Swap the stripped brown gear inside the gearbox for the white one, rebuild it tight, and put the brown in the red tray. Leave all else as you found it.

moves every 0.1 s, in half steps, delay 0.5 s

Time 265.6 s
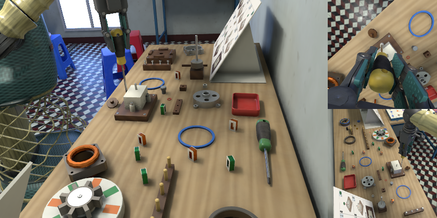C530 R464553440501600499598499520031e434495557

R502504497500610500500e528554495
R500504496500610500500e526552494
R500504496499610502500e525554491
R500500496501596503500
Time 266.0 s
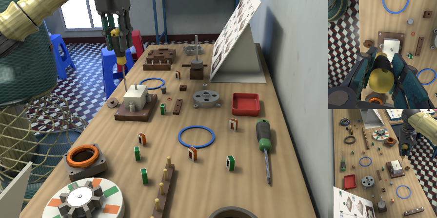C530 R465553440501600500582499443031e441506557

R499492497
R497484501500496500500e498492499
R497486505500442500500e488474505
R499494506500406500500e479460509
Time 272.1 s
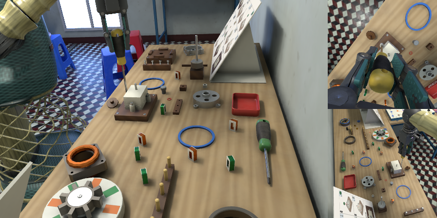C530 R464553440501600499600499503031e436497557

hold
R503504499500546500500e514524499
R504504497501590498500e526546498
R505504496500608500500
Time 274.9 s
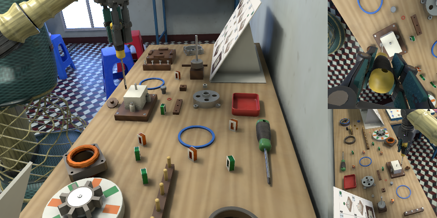C530 R465547439500600500567500426031e440503556

R504496480500388500500e469440469
R503498479500390500500e467440465
R504500477498388499500e463440464
R503498479499388497500e462440461
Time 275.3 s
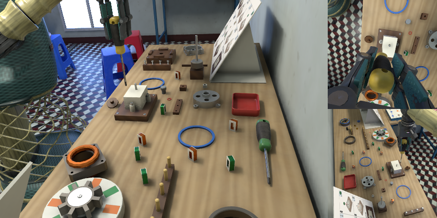C530 R465545436500600500599500487031e435492552

R503498479501388498500e461440455
R503498479500388500500e456438451
R503500479498388499500e452440446
R503498479499390497500e450442445
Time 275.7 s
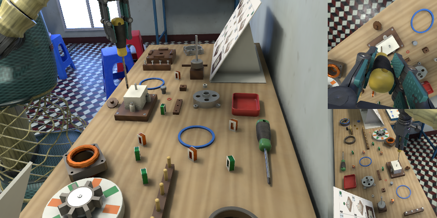C530 R466545431500600500577500564031e428479544

R502498480501394498500e451446441
R503498481501398498500e450448438
R503502486501412498500e456458444
R501506489498426499500e464468453
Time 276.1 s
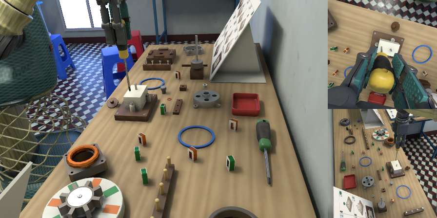C530 R467545427500600500503500600031e419466534

R503514495498438499500e471476461
R503518499500446500500e475482466
R501520498500452500500e479486468
R500516500500456500500e480486470
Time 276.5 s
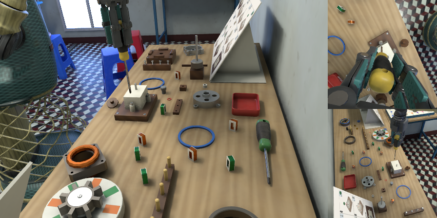C530 R468545422501600501432500573031e409455520

R502512501500468500500e486490476
R502506501501480498500e492494486
hold
R499500502500498500500
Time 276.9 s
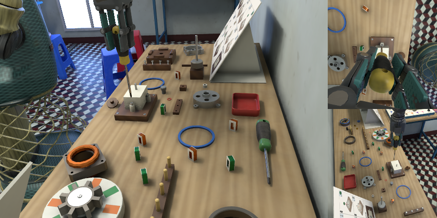C530 R469548421501600501407501536031e403451513

hold
hold
hold
R497500501499500502500
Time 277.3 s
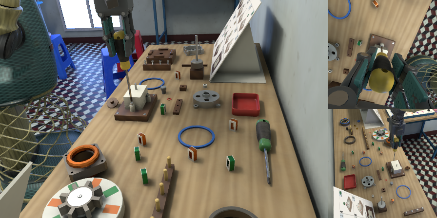C530 R469551421501600501401501515031e401449509

R497508501499506502500
R497516501500518500500
R497512501500556500500
R496508503500594500500e554540555
R497506505499612502500e569554570
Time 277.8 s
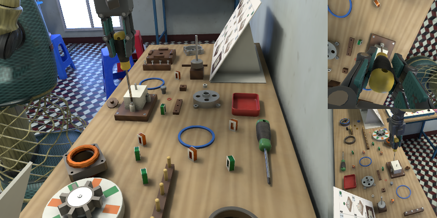C530 R469551421501600501401501515031e402450510

R499506506498616503500
R497506505498616503500e565562561
R497506505499616502500e565566556
R501506507499616502500e562568553
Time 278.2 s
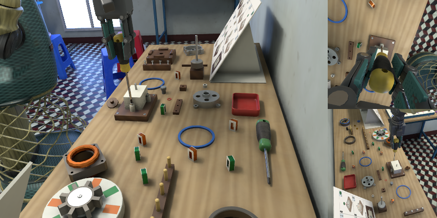C530 R468552421502600501410501543031e407454515

R501506507501616503500e559570546
R502506508501616503500
R503506506501616503500e551570535
R505506507501614503500
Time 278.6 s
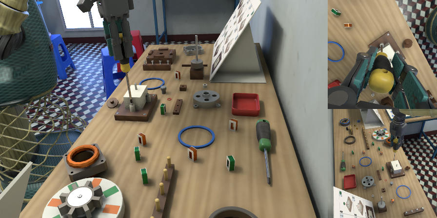C530 R468553422502600501473499596031e420465528

R506506506501612503500e545568525
R505506503502610501500e544566520
R506506501500610500500
R506506501500610500500e535560510
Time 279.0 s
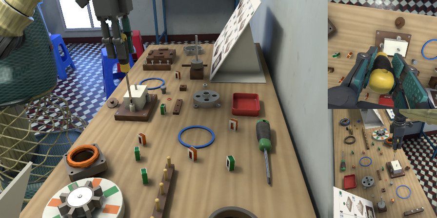C530 R468553423503600501555498584031e431479536

R506504501500610500500e536564509
R507504499500612500500
R505504498500612500500e530556500
R504504497498610499500e530560500
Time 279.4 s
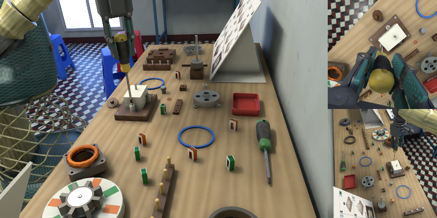C530 R469553424502600500599498516031e439491540

R505504496500610500500e527556497
R503504495500610500500e525552496
R500504496500610500500
R500504496499590502500e516538495
